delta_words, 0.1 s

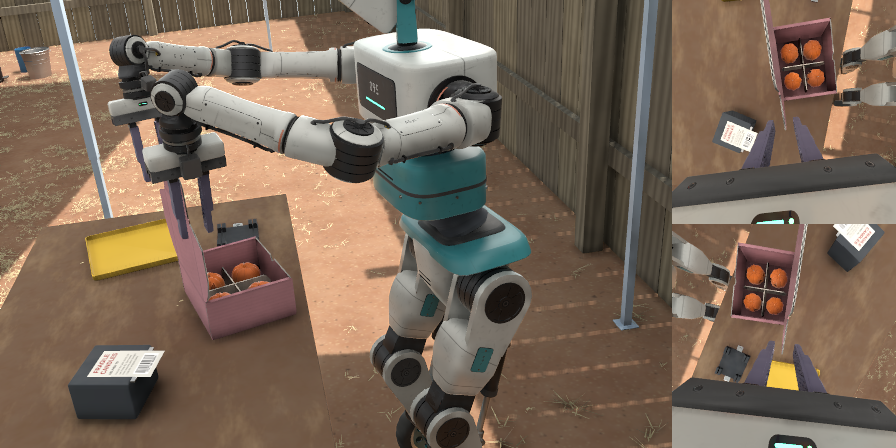R -435 563 1528, 7 99 -14, -91 0 -41, 35. L -304 565 1240, -6 99 14, 91 0 41, 34. Base. Camera 1633, -4 42 90, 100 9 0

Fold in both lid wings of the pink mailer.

R right 2 down 19 near 2 tipaway 0 L left 1 down 19 away 3 B500500500
